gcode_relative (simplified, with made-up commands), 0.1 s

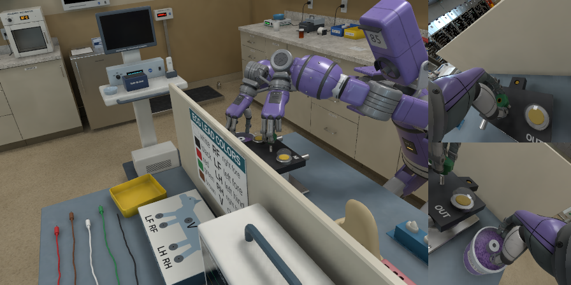R 642 -200 122, 0 0 -100, 96 29 0, 50, tips 15 14 125, 24 79 125, 6 79 125, -10 40 66. L 626 -8 191, 0 0 -100, -68 -73 0, 28, tips 15 -23 124, 24 -65 125, 6 -66 125, -10 -42 56. Base. Camera 1083 816 679, -28 -84 -47, -93 36 -10

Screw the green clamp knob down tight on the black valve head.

T1 G91 G1 X0.0 Y0.0 Z0.0 A0.0 B0.0 C0.0 S50.1
T2 G91 G1 X0.1 Y0.3 Z-2.5 A0.0 B0.0 C0.0 S13.4
